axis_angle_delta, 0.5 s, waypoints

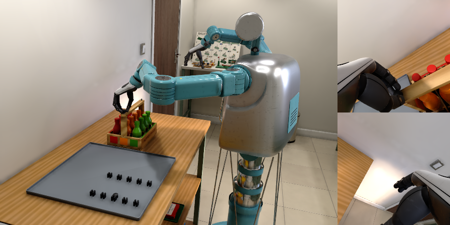R 493 -244 323, 0 0 -100, 100 0 0, 96, tips 15 -12 123, 21 106 124, 4 106 125. L 518 361 197, -1 0 -100, -86 -52 1, 11, tips 16 -33 124, 21 -59 125, 4 -58 125. Base. Camera -379 1369 664, 51 -79 -33, -83 -55 4

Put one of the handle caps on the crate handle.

right position: 0.1 0.0 -0.1
left position: 0.0 0.0 -0.3; rotation: -0.10 -0.60 0.79 0.4; gripper: 1.4; thumb: 0.0 0.1 0.0; index: 0.0 -0.2 0.0; middle: 0.0 -0.2 0.0
base: 0.0 0.0 0.0
